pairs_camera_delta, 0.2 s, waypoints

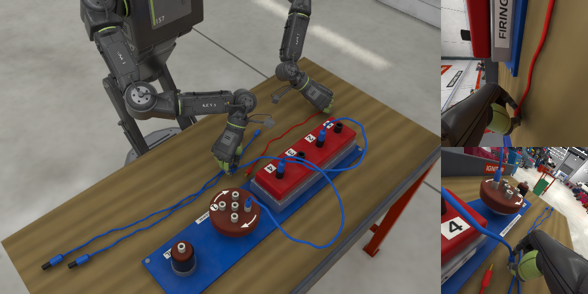R 36 72 1221, 11 72 69, -62 59 -52, 2, tips 15 34 124, 17 58 125, 7 44 65, -10 41 58, -21 41 52. L 390 -145 1441, 59 18 79, -54 -64 55, 4, tips 15 -34 123, 16 -60 125, 7 -45 63, -10 -42 56, -22 -42 51. Base. Camera 1004, 0 -66 -76

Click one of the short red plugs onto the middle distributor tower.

R: position x=+0 y=-20 z=-23 rotation rx=-0.5 ry=+0.2 rz=-0.1 grip=-1 thumb thumb_x=+4 thumb_y=+30 thumb_z=-13 index index_x=+4 index_y=-29 index_z=-14 middle middle_x=+0 middle_y=+1 middle_z=-2 ring ring_x=+0 ring_y=+0 ring_z=+0 little little_x=+0 little_y=+0 little_z=+0 | L: position x=+0 y=+0 z=+0 rotation rx=-0.1 ry=+0.0 rz=+0.5 grip=-4 thumb thumb_x=+1 thumb_y=-7 thumb_z=-2 index index_x=+1 index_y=+6 index_z=-2 middle middle_x=+0 middle_y=+1 middle_z=+0 ring ring_x=+1 ring_y=+0 ring_z=+1 little little_x=+1 little_y=+0 little_z=+0 | base forward=+0 left=+1 turn_left=+0.0
